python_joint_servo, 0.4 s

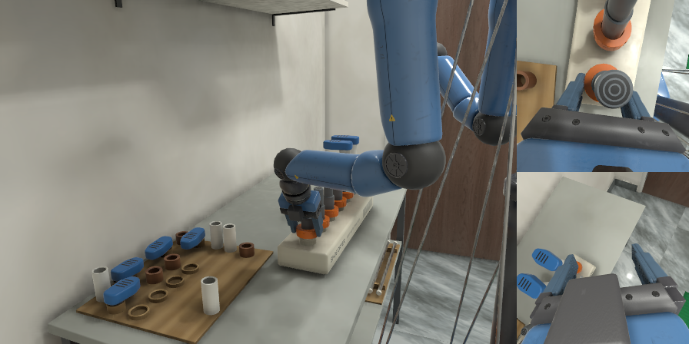R joints 24 -3 131 0 -83 0, 489 -398 370, 65 -29 -71, -40 -91 0, 94. L joints 1 -16 102 25 -74 112, 375 131 107, 22 -40 -89, -88 -48 0, 58. Torso joints 824. Base. Camera -384 793 542, 80 -54 -27, -57 -82 -5
right.servo_j([0.421, -0.059, 2.285, 0.003, -1.441, -0.004])
right.gripper.move(0.094)
left.servo_j([0.024, -0.285, 1.772, 0.438, -1.286, 1.963])
left.gripper.move(0.058)
torso.move(0.824)
base.move(0.000, 0.000, 0.000)

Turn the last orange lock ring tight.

left.servo_j([0.024, -0.024, 1.523, 0.425, -1.699, 1.151])
left.gripper.move(0.055)
